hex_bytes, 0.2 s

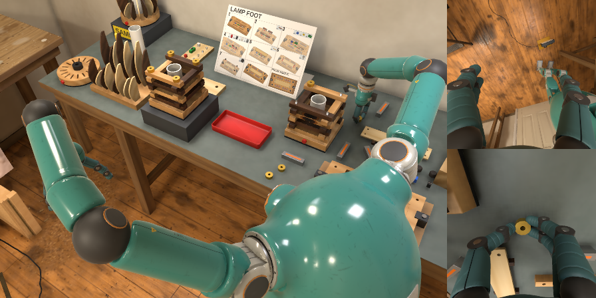R 479 1097 1184, 1 100 -1, 56 0 83, 16, tips 0 -17 145, 12 15 146, -12 17 146. L -391 754 601, 0 100 1, 84 -1 54, 126, tips 0 75 145, 12 -74 147, -12 -74 147. Base. Camera 1112, -4 73 69, 100 5 0

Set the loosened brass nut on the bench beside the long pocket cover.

800800800800800800E2680075A83480087382B80088E838800800800800800800000800800800800800800800800800800800800
